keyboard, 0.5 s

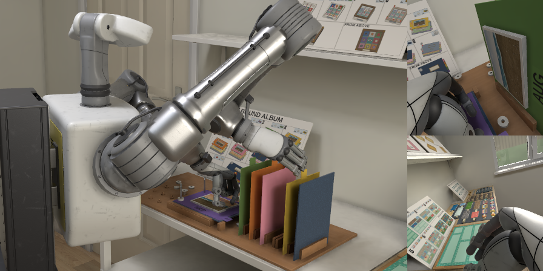R 248 413 1315, 65 65 39, 55 -5 -83, 12, tips 16 36 134, 25 65 135, 6 65 135, -12 66 131. L 92 632 1557, 19 96 -22, -77 1 -64, 11, tips 17 -32 123, 18 -70 124, 7 -47 80, -11 -44 71. Base. Camera 697, 1 26 97, 100 -3 0

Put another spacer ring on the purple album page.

L> d26 f10 s18 k1 q10
